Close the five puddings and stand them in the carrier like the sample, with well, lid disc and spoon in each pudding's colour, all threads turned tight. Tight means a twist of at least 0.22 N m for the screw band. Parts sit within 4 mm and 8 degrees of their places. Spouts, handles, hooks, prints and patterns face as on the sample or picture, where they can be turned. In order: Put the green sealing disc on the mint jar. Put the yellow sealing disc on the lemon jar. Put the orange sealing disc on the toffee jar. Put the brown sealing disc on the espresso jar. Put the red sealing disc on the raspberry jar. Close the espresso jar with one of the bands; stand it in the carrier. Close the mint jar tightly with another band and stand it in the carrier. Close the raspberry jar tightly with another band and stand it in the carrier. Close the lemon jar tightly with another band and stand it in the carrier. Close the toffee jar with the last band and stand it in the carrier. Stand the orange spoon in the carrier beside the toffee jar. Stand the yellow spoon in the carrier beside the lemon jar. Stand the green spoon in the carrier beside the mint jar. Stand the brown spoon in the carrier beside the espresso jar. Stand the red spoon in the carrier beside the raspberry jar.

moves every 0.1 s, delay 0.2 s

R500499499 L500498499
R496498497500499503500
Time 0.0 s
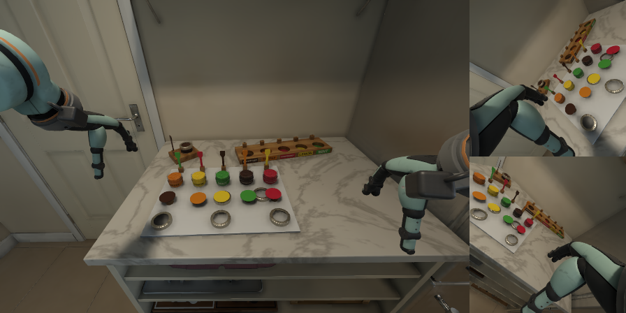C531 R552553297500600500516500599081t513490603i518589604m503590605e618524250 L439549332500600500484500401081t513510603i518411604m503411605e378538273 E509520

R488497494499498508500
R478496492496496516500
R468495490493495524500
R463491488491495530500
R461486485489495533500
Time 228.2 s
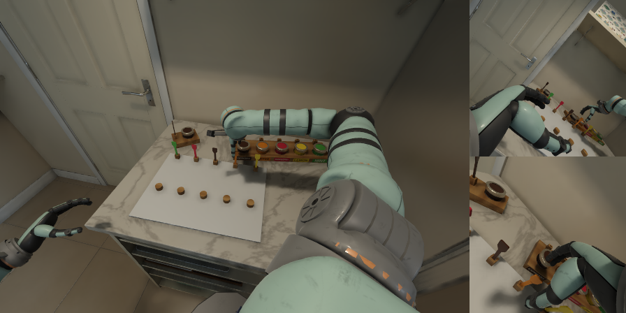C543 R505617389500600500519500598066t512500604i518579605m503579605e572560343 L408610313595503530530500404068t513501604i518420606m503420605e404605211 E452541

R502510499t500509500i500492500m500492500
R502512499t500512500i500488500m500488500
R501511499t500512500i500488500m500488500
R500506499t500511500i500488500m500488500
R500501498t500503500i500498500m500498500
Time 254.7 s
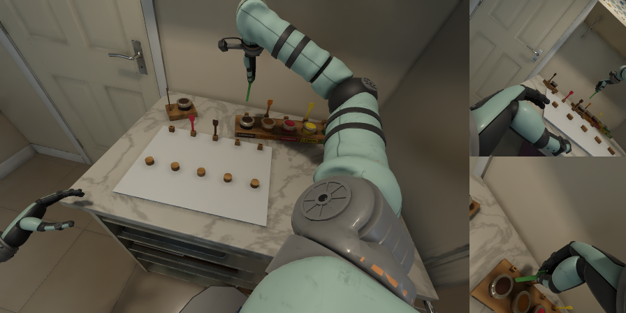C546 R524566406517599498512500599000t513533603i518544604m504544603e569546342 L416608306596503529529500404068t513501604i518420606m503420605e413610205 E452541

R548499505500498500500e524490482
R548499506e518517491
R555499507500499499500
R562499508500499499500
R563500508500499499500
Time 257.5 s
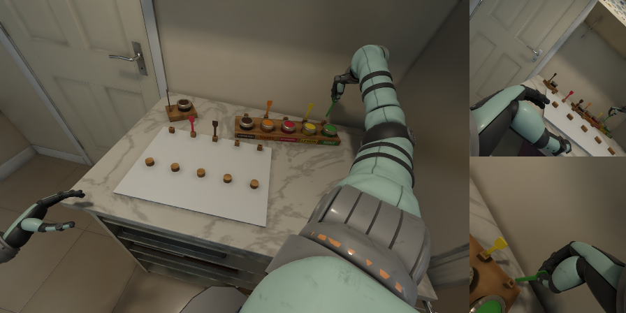C546 R609585420518598500502500600000t513533603i518544604m504544603e591562328 L416608306596503529529500404068t513501604i518420606m503420605e413611205 E452541

R501507496500495500500
R501506497500497500500
R500505498
R499504499
R500503498
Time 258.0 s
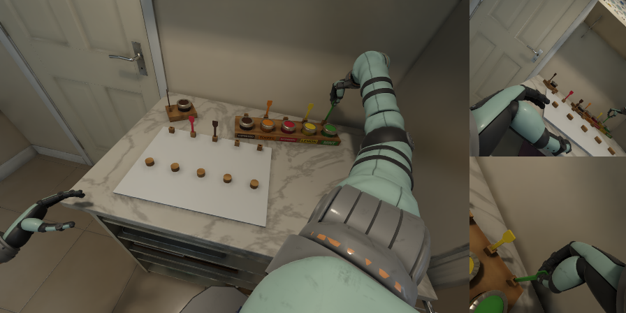C546 R609589419517598501494500600000t513533603i518544604m504544603e592564327 L415608306596503529529500404068t513501604i518420606m503420605e413611205 E452541

hold
hold
hold
R500502498
R499506499
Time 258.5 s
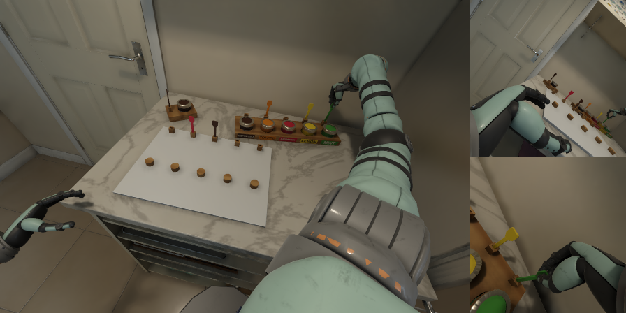C546 R609591419517598501493500600000t513533603i518544604m504544603e592565327 L416608306596503529529500404068t513501604i518420606m503420605e413611205 E452541

R500507499
R500506498
R500503498
hold
hold
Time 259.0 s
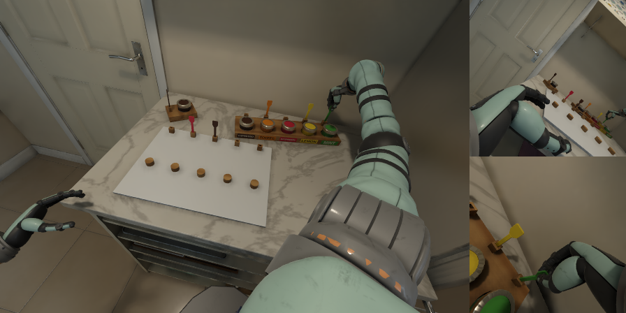C546 R609595419518598501493500600000t513533603i518544604m504544603e592567326 L416608306596503529529500404068t513501604i518420606m503420605e413611205 E452541

hold
R500497498t500501500i499500500m500500501
R500496498t501500500i500499500m500499500
Rt500499500i500501500m500501500
R500495498t500499499i501501499m500502499
R500489498t500499500i500502500m500503500
R498483497t500498500i500503500m500503500
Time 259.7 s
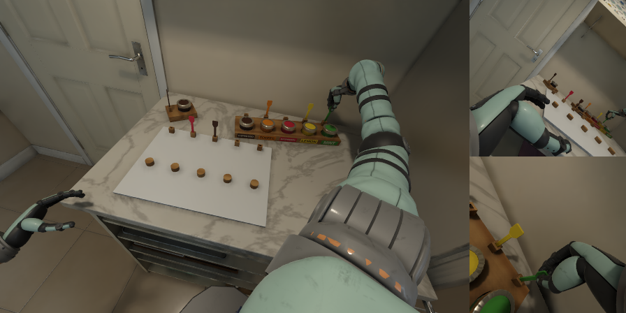C546 R609594420517598501493500600001t514531604i518545605m504544604e591567326 L416608306596503529529500404068t513501604i518420606m503420605e413611205 E452541

R487479494500501500500t500491501i500510501m500510501
R474479491t499490501i500511501m500512501
R460485487500502501500t499491500i500510501
R449492484500503502500
R444496482500503503500m500502501
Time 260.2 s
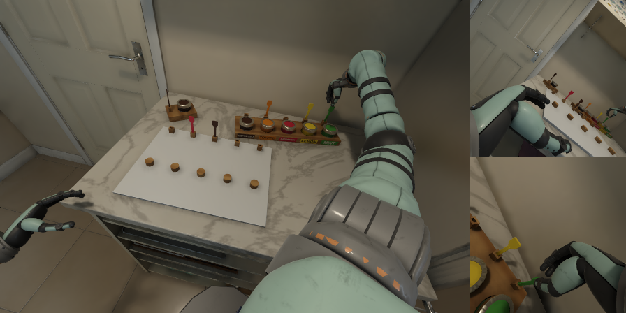C546 R604587418518598501494500600017t513524604i518554605m504554604e593566325 L415608306596503529529500404068t513501604i518420606m503420605e413611205 E452541

R444497482500503504500t500499500
R444498482500503504500i499501500
R444498482499504504500
R444498482499504504500
R443498482500504504500
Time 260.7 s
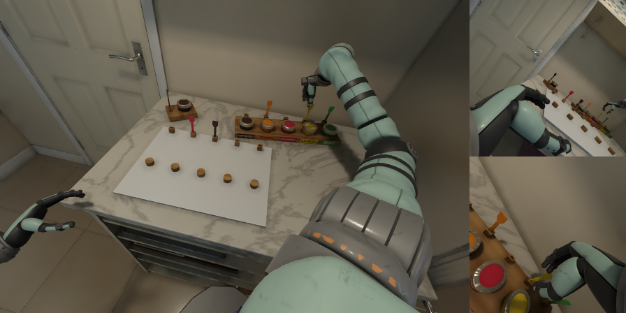C546 R574585410514599501500499600028t513519604i518559605m504559605e595569323 L416608306596503529529500404068t513501604i518420606m503420605e413611205 E452541

R444498482500504504500
R444498482500504504500
R443498482500504504500
R443498482500504504500
R444498482500504504500
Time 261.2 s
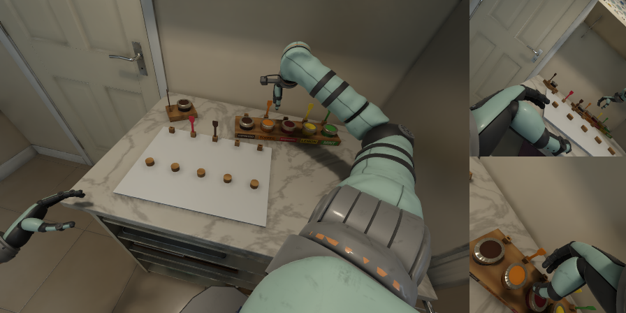C546 R543585401508600500509499600028t513519604i517560605m504559606e591561328 L416608306596503529529500404068t513501604i518420606m503420605e413611205 E452541

R445498482500504504500e469491521
R445499482500504504500e462510523
R445501483500503503500e456519523
R447506483500502503500e456520519
R454513484e462522513
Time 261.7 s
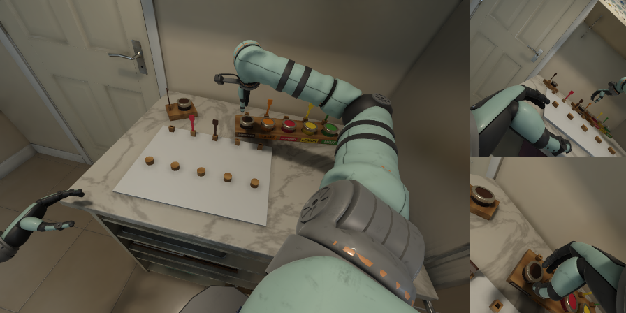C546 R513585392503600500517500599028t513519604i517560605m504559606e576553339 L416608306596503529529500404068t513501604i518420606m503420605e413611205 E452541

R470514489500501502500
R487513494
R497508497
hold
hold
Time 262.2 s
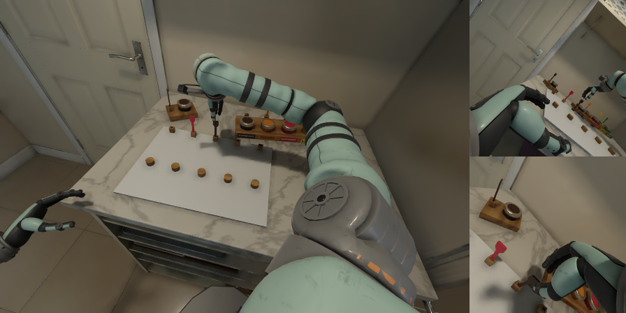C546 R493592386500600500520500598028t513519604i517560605m504559606e560562345 L416608306596503529529500404068t513501604i518420606m503420605e414611205 E452541

hold
R501504499
R502511500501500500500
R502512500
R501510499
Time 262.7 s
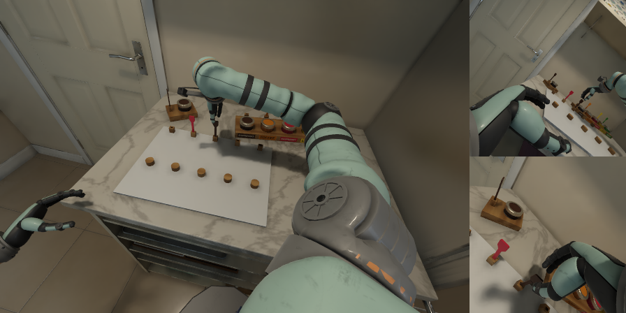C546 R493594386500600500520500598028t513519604i517560605m504559606e560563345 L416608306596503529529500404068t513501604i518420606m503420605e414611205 E452541

R500505498
R500501498
hold
hold
Rt500505500i500494500m500494500
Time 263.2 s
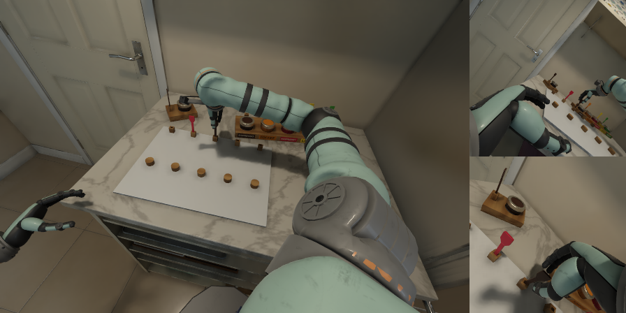C546 R493599387500600500520500598028t513519604i517560605m504559606e561566344 L416608306596503529529500404068t513501604i518420606m503420605e414611205 E452541

Rt500515500i501491501m499488500
Ri501491501m500488499
Ri500489499m500490498
Ri499491498
hold
Rt501503499i500495498m500497499
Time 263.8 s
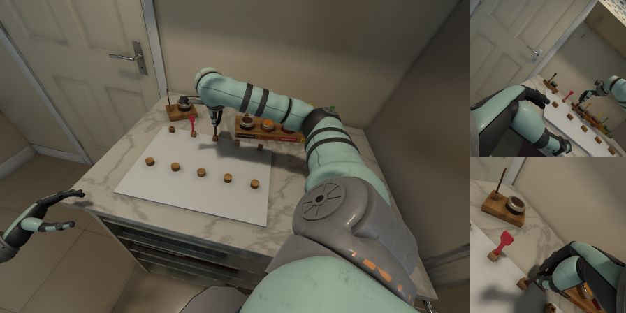C546 R493599387500600500520500598003t513532604i518550606m504547605e561566344 L416608306596503529529500404068t513501604i518420606m503420605e414611205 E452541

Rt501506498i500493497m500496498
Rt502508498i500492496m500495498
Rt502510497i499492496
Rt502512496i499492496m500495498
Rt502514495m501496498
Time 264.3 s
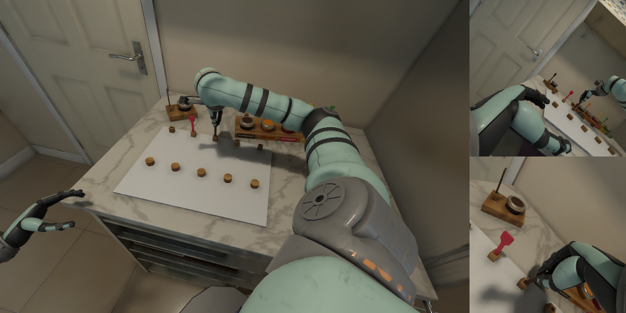C546 R493599387500600500520500598000t513532605i518544604m503544604e561566344 L416608306596503529529500404068t513501604i518420606m503420605e414611205 E452541

R500496499
R500489499
R501480499
R504470503500499500500
R510463510500498500500
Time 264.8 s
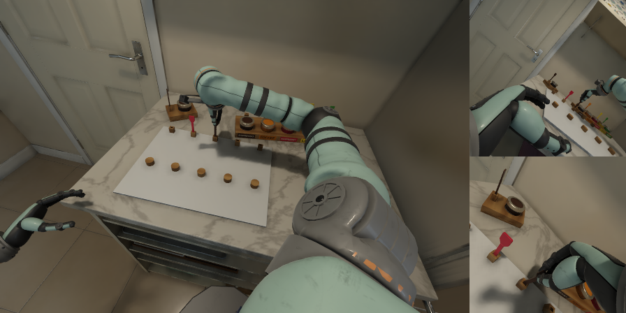C546 R493597387500600500520500598000t513533605i518544604m504543604e561565345 L416608306596503529529500404068t513501604i518420606m503420605e414611205 E452541

R522468524500496500500e510491498
R533478537500495500500
R539488544500494500500
R541494546501493500500
R540499545501493500500
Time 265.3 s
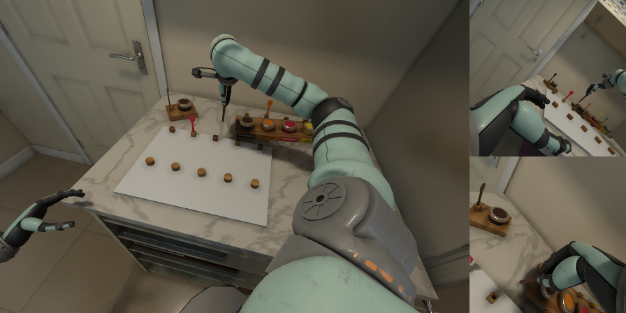C546 R502582397500600500514500599000t513533605i518544604m504544604e565558344 L416608306596503529529500404068t513501604i518420606m503420605e414611205 E452541

R537502541501495499500
R527504530501497499500
R516506517502498500500
R507504507
hold
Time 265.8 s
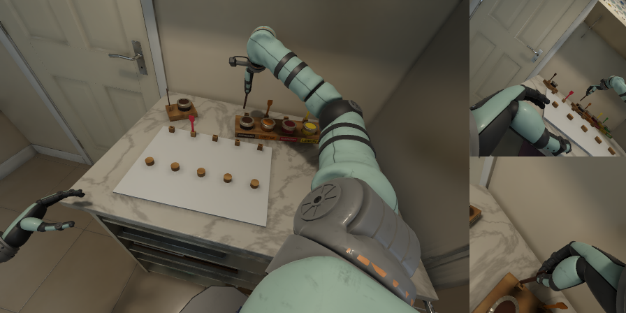C546 R522583420500600499504501600000t513533605i518544604m504544604e568559342 L416608306596503529529500404068t513501604i518420606m503420605e413611205 E452541

hold
hold
R501501498498498498500
R501505497496495497500
R500507497497495498500
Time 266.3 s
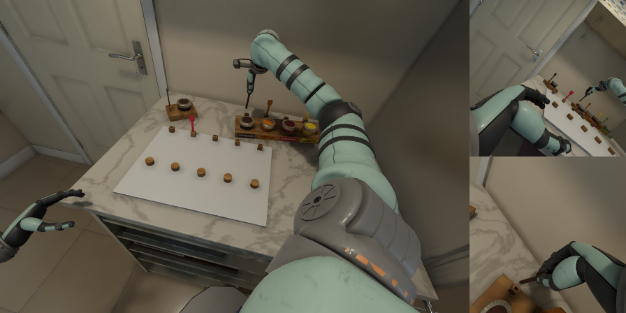C546 R524584422500600501503499600000t513533605i518544604m504544604e569560342 L416608306596503529529500404068t513501604i518420606m503420605e413611205 E452541

R500507497498497498500
R501506498
R501505498
R500504498
R500502498
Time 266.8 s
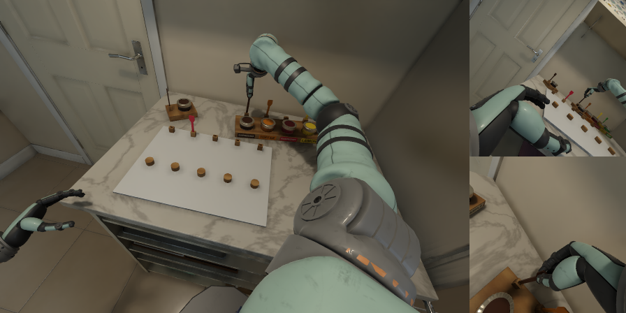C546 R524588421504600496497505600000t513533605i518544604m504544604e568561342 L416608306596503529529500404068t513501604i518420606m503420605e413611205 E452541

hold
hold
hold
R500502498
R500506498
